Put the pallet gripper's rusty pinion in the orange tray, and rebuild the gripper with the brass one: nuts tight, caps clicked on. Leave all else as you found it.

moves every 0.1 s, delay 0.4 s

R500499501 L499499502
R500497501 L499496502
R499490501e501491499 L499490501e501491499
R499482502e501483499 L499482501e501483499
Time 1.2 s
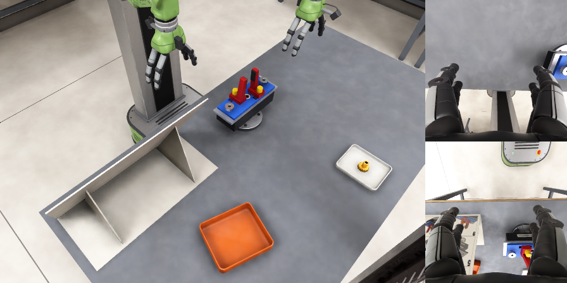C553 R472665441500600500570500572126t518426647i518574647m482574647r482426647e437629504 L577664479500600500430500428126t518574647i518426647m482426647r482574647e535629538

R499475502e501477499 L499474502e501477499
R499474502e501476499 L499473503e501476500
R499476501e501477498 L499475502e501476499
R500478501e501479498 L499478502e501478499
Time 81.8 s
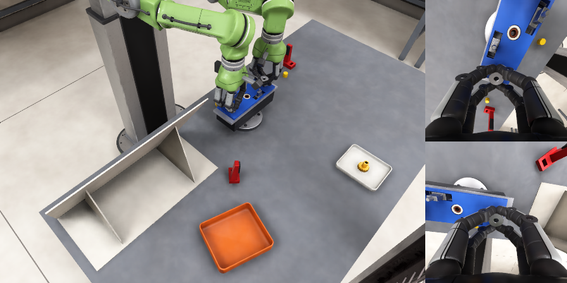C553 R515677418500600500450500413000t519494646i518507646m482506646r482492646e449614458 L543677446500600500406500535000t519506647i518494646m482494647r482507647e508635511

hold
hold
hold
hold
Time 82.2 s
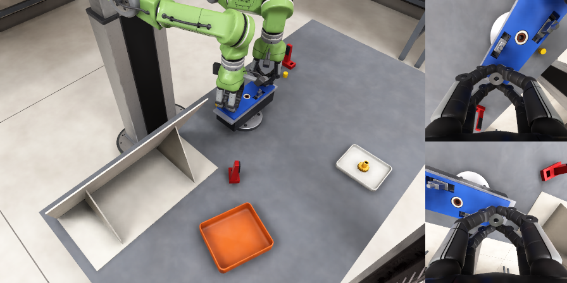C553 R515677418500600500460499408000t519494646i518507646m482506646r482493646e449613458 L543677446500600499403500525000t519506647i518494647m482494647r482507647e508636512

R499498501 L500499501
R499496501 L500497501
R499495501 L499495501
R500495500 L499494501
R500495500 L499495501
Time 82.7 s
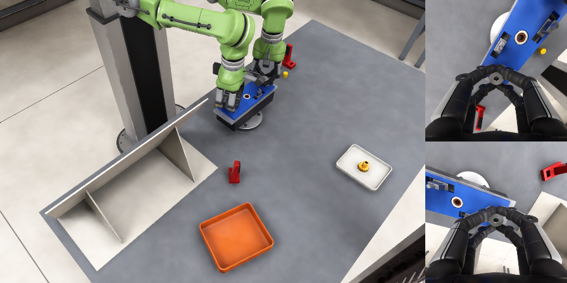C553 R515677418500600500459500409000t519494646i518507646m482506646r482493646e449613458 L543677446500600500403500525000t519506647i518494647m482494647r482507647e508636511

hold
hold
hold
hold
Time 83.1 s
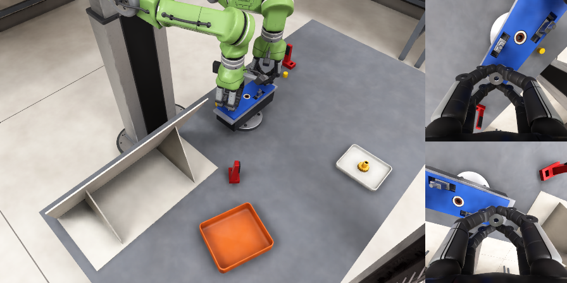C553 R515676418500600500459500409000t519494646i518507646m482506646r482493646e449613458 L543676446500600500403500525000t519506647i518494647m482494647r482507647e508635511

hold
R499494501e501494499 L500493501
R500489500 L501489502
R503490496 L507490505
R508494490 L514494511
R515497481500501500500 L523497517500501500500
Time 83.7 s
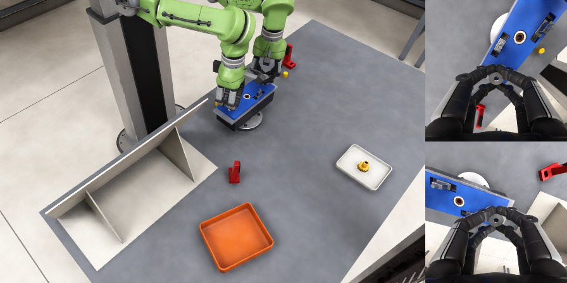C553 R515675418499600500459500409000t519494646i518507646m482506646r482493646e449613458 L543675446500600500403500525000t519506647i518494647m482494647r482507647e508635511

R520499474500504500500 L531499522500503500500
R522501472500509499500 L537500524500509500500
R522503473500513499500i500495498m500495498 L538500526501514500500
R518509477499516499500t500503499 L534502525501516500500
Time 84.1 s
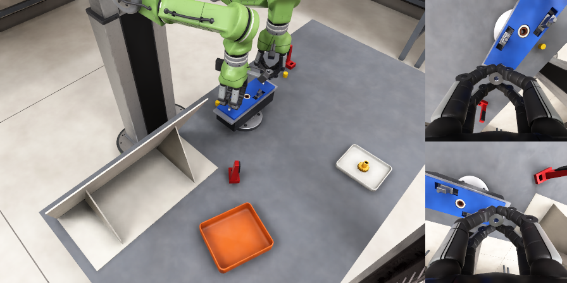C553 R517672414499600500459500409000t519494646i518507646m482506646r482493646e451610456 L547672449500600500403500525000t519506647i518494647m482494647r482507647e509634511

R514515481499517499500 L530506522500517499500
R509521487499516499500 L525514519500517499500i500507497r500493497
R506525491499516499500 L521522516500517499500
R502532496499516499500 L513534511500516500500
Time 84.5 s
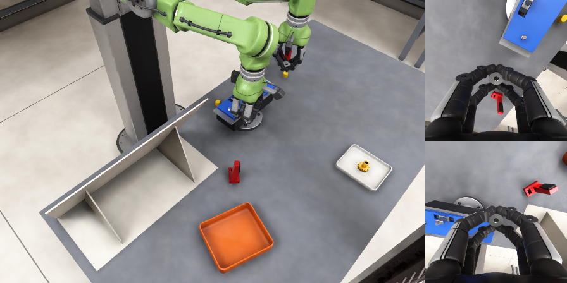C553 R527673402499600501446500416000t519494646i518507646m482506646r482493646e462607447 L563672459499600500408499540000t519506647i518494647m482494647r482507647e515633514

R500536498499515499500 L507542506500515500500m500508497
R499537500499511499500 L502544502500510499500
R499534500499506499500 L499539500
R498529501 L497532500499501499500
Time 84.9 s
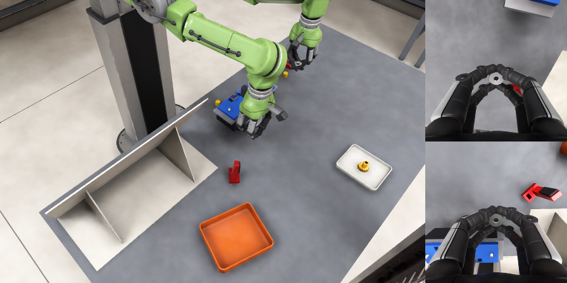C553 R531683397499600500428500431000t519494646i518507646m482506646r482493646e468607441 L574680466499600500421499561000t519506647i518494647m482494647r482507647e519634517

R498521501 L498523500
R498514502 L498515501
R498508501500500499500 L498509501
R499504501t499502499r500504499 L499504501i500506497m500507497r500494497
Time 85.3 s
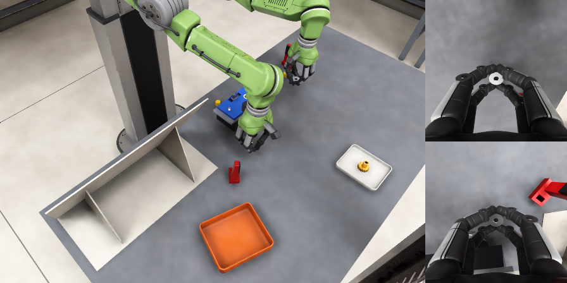C553 R531698396499600500419499441000t519494646i518507646m482506646r482493646e471611439 L576698467499600501429499570000t519506647i518494647m482494647r482507647e518636519

hold
L499502500
Rt500502499 Li500507498
Rr500505498 Lm500507497
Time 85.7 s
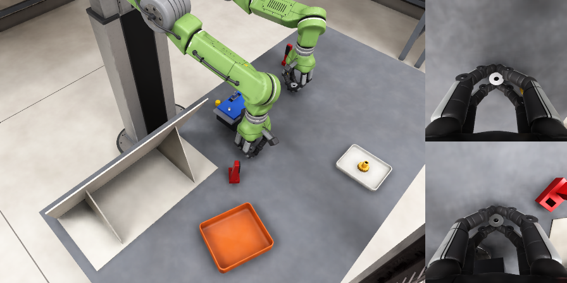C553 R531704397500600500419500441000t519494646i518507646m482506646r482493646e472612438 L575704467500600500429500570000t519506647i518494647m482495647r482507647e518637519

Rt500503499 Lr500493497
Li500507497
hold
R499499501 L500499500
hold
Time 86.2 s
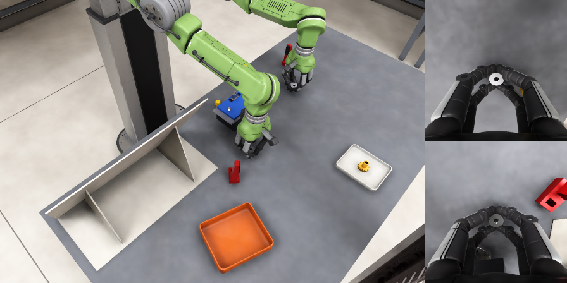C553 R531704397500600500419500441000t519494646i518507646m482506646r482493646e473612438 L575704467500600500429500571000t519506647i518494647m482495647r482507647e518637519

hold
hold
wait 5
Rt500500499i500497498m500497498r500503498 L499500501t500497498i500504498m500504498r500495498
R498501501t500494500i500504500m500505500r500495500 L498501501t500505499i500496499m500496499r500503499
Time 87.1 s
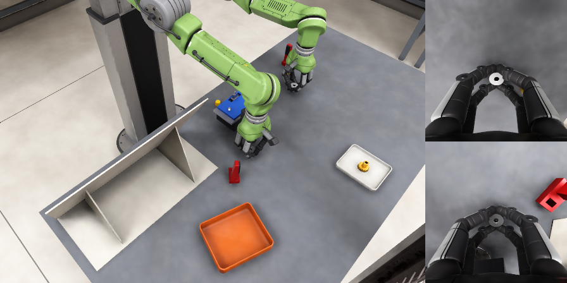C553 R531704397500600500419500441000t519494646i518507646m482506646r482493646e473612438 L576704467500600500429500570000t519506647i518494647m482495647r482507647e518637519

Rt500487501i500512501m500513501r500488501 Lt500512500i500487500m500487500r500512500
Rt500487501i500514501m500514501r500487501 Lt499514500i500485500m500485500r500514500
Rt500488501i500513501m500514501r500489501 Lt499511500i500487500m500485500r500512500
R498499501t500492500i500509500m500510500r500492500 Lt500507500i500493500m500489500r500506500
R498495501t499494500i500506500m500508500r500494500 L499495500t500501500m500492500
R499490501t500499500m500503500r500497500 L499490500i500500501m500498500r500499500
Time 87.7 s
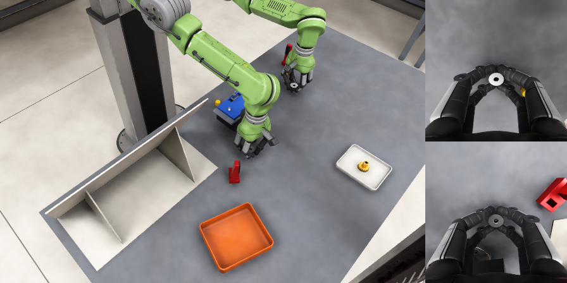C553 R531704397500600500419500441006t519489646i518511646m482510646r482489646e472612438 L575704467500600500429500570005t519511646i518490646m482491646r482510646e518637519

R499485501t500502500i500499500m500498500r500501500 L499485501t500496499i500506499m500507499r500494499
R498482501t500503500i500497500m500496500 L499483501m500509499
R498485501r500502500 L499485501t500500501i500499500m500502500r500502500
R498489501t500501500 L499489501t500502501m500498501r500504501
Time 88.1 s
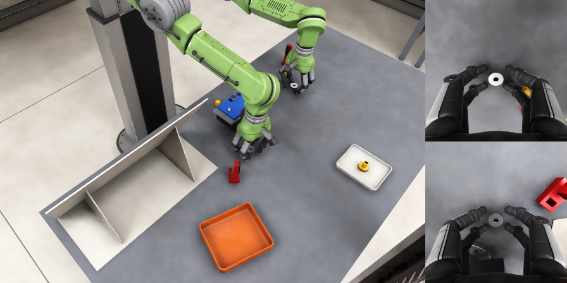C553 R531704397500600500419500441032t519476646i518524646m482524646r482477646e472612438 L575704467500600500429500570028t518523646i518478646m482476646r482521646e518637519

hold
R499498500
hold
L499499500
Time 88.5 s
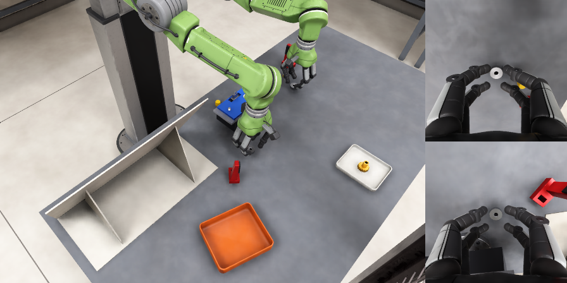C553 R531698397500600500419500441028t518478646i518522646m482522646r482478646e470612440 L575698467500600500429500570021t518520646i518483646m482482645r482517645e518637519

hold
hold
hold
hold
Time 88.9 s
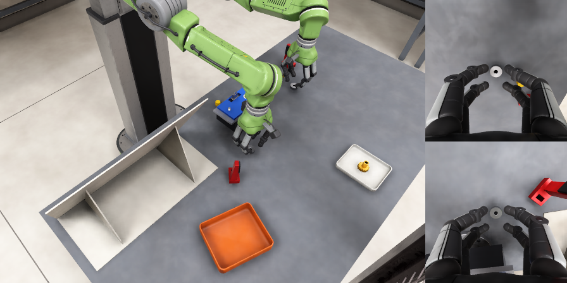C553 R531696397500600500419500441027t518479646i518522646m482521646r482478646e470612440 L575697467500600500429500570026t518521647i518479646m482479646r482521646e518636519

hold
hold
L499500500
hold
hold
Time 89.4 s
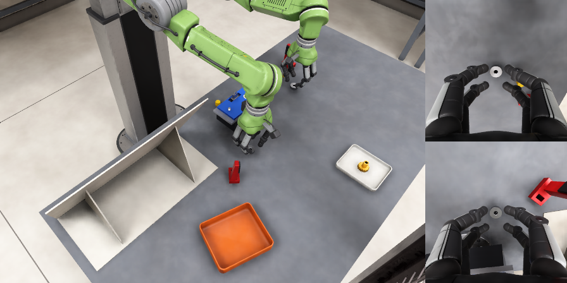C553 R531696397500600500419500441027t518479646i518522646m482521646r482478646e470612440 L575696467500600500429500570026t518521647i518479646m482479646r482521646e518636519

hold
R495489505t500498500i500502500m500502500r500498500 L496494499t500506500i500494500m500494500r500506500
R492478509 L493489497t500511500i500488500m500489500r500512500
R487466514t500498500m500502500 L489484495t500515500i500484500m500484500r500516500
R484458517500501500500 L486480495t500516500i500483500m500483500r500518500
R482452519500508501500 L484475493t500517500i500482500m500482500r500518500
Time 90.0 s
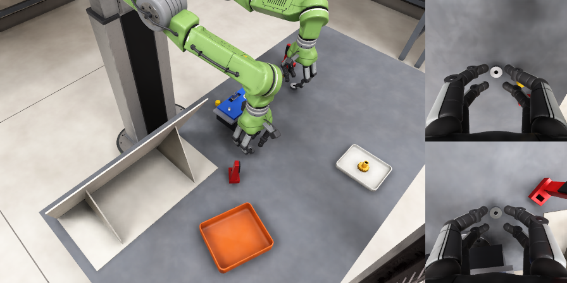C553 R531696397500600500419500441027t518479646i518522646m482521646r482478646e470612440 L575697467500600500429500570026t518521647i518479646m482479646r482521646e518636519

R482451520501518501500 L482473491t500515500i500484500m500484500r500516500
R483452520501531501500 L482471490i500490500r500510500
R484454518501541501500 L481471490
R485457517501545501500 L480472488
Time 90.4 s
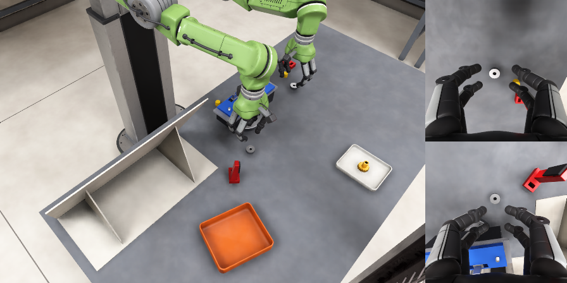C553 R527683402501600499419500441031t518476647i518523646m482523646r482477646e462613446 L572691465500600500429500570058t518538647i518463647m482463647r482537647e516637519

R486461516501546501500 L478475487
R485464514501547501500 L476479484
R484467512501547501500 L475483481
R479473507501547501500 L473489479e494489489
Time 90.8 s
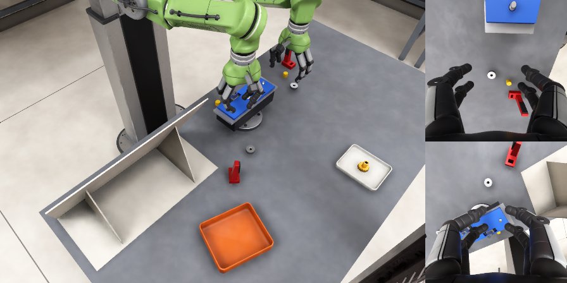C553 R520663410501600499402501479032t518476647i518524646m482524646r482477646e455611452 L564679461500600500429501570088t518552647i518449647m482448647r482552647e514635517

R473479500501547501500 L473494478e493490489
R469489493501547501500 L473498477
R467498488501547501500 L473500476
R467504485501547501500 L474501477
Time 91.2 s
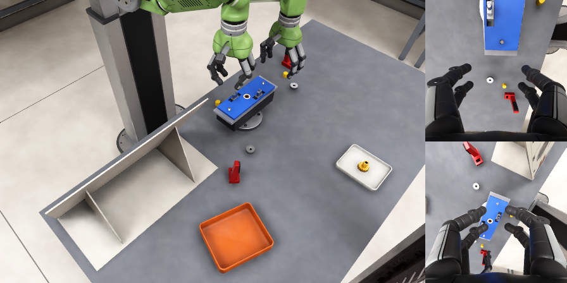C553 R514648415501600499411501545032t518476647i518524646m482524646r482477646e450608456 L554670454500600500429500570088t518552647i518448647m482448647r482552647e512633514

R467507483501547501500 L476500479
R466508482500546501500 L479500482
R465508482500546501500 L481500485
R463508482500545501500 L485500488
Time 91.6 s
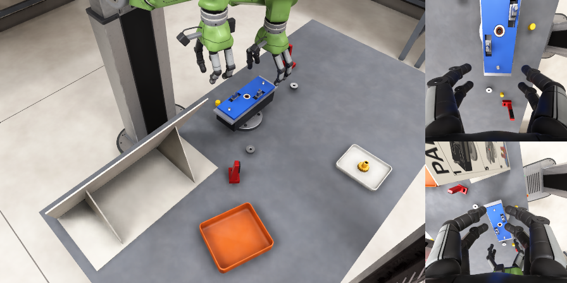C553 R501643413501600500459501591032t518476647i518524646m482524646r482477646e444608457 L542669444500600500429500570088t518552647i518448647m482448647r482552647e508630509

R462508481500544501500 L488499490
R464508482500537501500 L492499494
R469507484500528500500e491504499 L494499496
R478505489499518500500e493501500 L497500499
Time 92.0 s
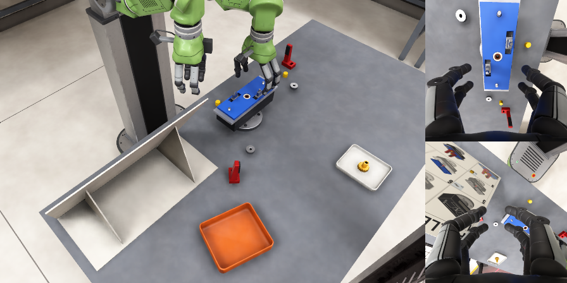C553 R487646405500600500527500596032t518476647i518524646m482524646r482477646e437611457 L533669435500600500429500570088t518552647i518448647m482448647r482552647e506629504

R486502494499510501500
R493501498500505501500
hold
hold
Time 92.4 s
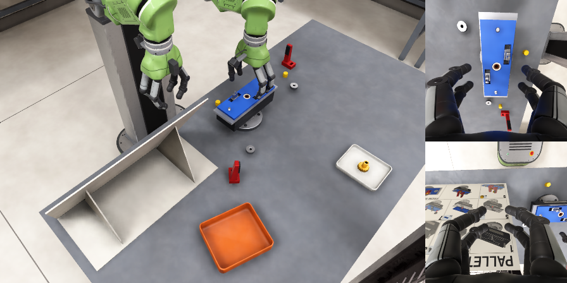C553 R472649397501600501573499568032t518476647i518524646m482524646r482477646e431614457 L529669432500600500429500570088t518552647i518448647m482448647r482552647e505629501

hold
hold
hold
hold
